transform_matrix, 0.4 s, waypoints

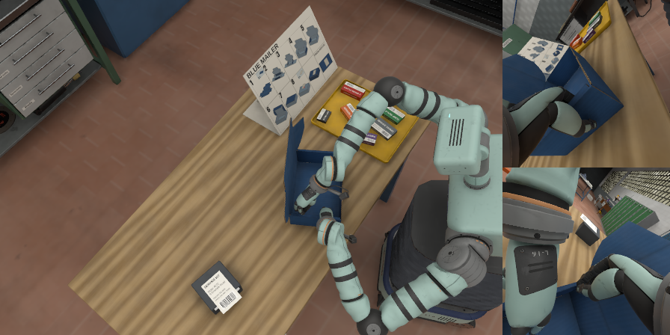R 593 126 101, 5 5 -100, 75 66 7, 0, tips 14 37 104, 18 45 106, 4 39 105. L 522 130 34, 11 0 -99, -22 97 -2, 4, tips 12 -33 104, 17 -48 105, 4 -50 105. Base. Camera 497 679 1423, 20 -45 -87, -96 -25 -10
right matrix: -0.664 0.746 0.052 0.593 0.748 0.662 0.052 0.126 0.005 0.073 -0.997 0.101; gripper: 0.000; thumb: 0.014 0.037 0.104; index: 0.018 0.045 0.106; middle: 0.004 0.039 0.105
left matrix: -0.969 -0.225 0.106 0.522 -0.226 0.974 0.001 0.130 -0.103 -0.023 -0.994 0.034; gripper: 0.004; thumb: 0.012 -0.033 0.104; index: 0.017 -0.048 0.105; middle: 0.004 -0.050 0.105
base: 0.000 0.000 0.000

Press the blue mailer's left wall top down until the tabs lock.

right matrix: -0.666 0.744 0.053 0.592 0.746 0.664 0.050 0.127 0.002 0.073 -0.997 0.102; gripper: 0.001; thumb: 0.013 0.038 0.103; index: 0.018 0.041 0.104; middle: 0.004 0.040 0.105
left matrix: -0.969 -0.225 0.106 0.521 -0.226 0.974 0.003 0.130 -0.104 -0.021 -0.994 0.034; gripper: 0.000; thumb: 0.017 -0.059 0.090; index: 0.017 -0.029 0.096; middle: 0.004 -0.043 0.101
